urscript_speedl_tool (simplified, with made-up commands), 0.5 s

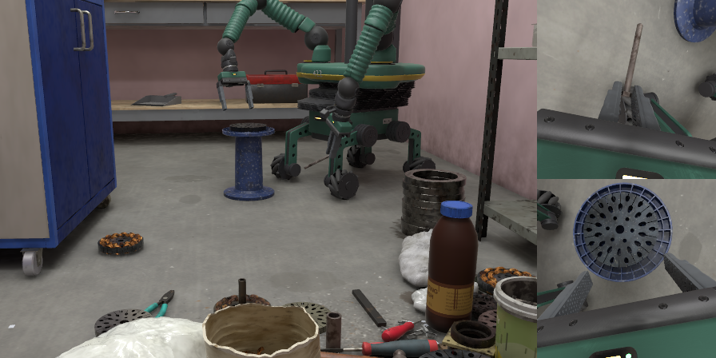R -126 215 2215, 20 91 -36, -87 0 -49, 110. L 229 360 1939, -17 93 34, -31 -37 87, 17. Base. Camera 569, 0 23 97, 100 0 0

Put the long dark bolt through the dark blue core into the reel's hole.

right: speedl(in_tool([0.000, 0.000, 0.000, 0.00, 0.00, 0.00]), a=5)
right: rq_move(0)
left: speedl(in_tool([0.078, 0.155, -0.099, -0.18, -0.25, -0.63]), a=5)
left: rq_move(255)
set_base([0.000, 0.000, 0.000])
